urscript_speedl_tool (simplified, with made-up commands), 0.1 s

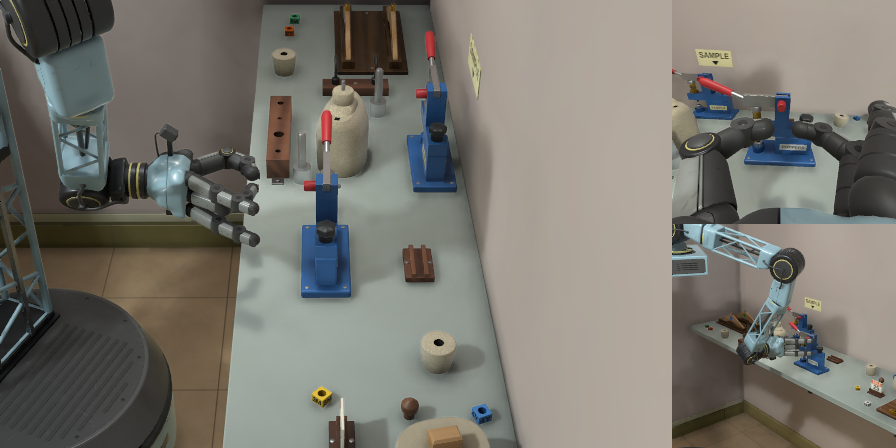R -120 962 1363, 100 2 2, 2 0 -100, 21, tips 0 -24 158, 30 113 166, 0 20 160, -30 113 166. Base. Camera 1136, 1 61 79, 100 -1 0

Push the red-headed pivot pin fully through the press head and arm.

speedl(in_tool([0.033, 0.003, -0.089, 0.00, 0.00, 0.00]), a=5)
rq_move(163)
set_thumb([0.000, 0.000, 0.000])
set_index([0.000, 0.000, 0.000])
set_middle([0.000, 0.000, 0.000])
set_ring([0.000, 0.023, -0.019])
set_base([0.000, 0.000, 0.00])
